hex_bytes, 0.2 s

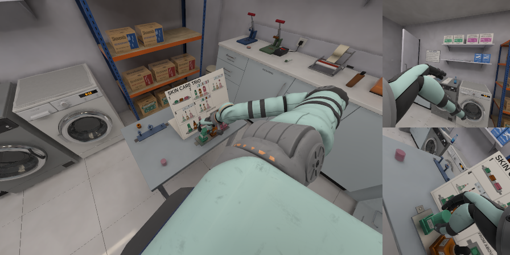R 75 565 427, 1 100 -1, -86 1 50, 34, tips 12 16 104, 20 62 105, 5 62 105. L -518 186 -223, -9 46 88, 91 40 -12, 81, tips 13 10 103, 18 -89 104, 3 -89 105. Base. Head -49 51. Camera 657, 0 78 63, 100 0 0

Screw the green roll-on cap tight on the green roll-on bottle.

80980F7FB7FC80060592E8008008008008008008008008008057FC80B800800800000800800800800800800800800800800800800800800
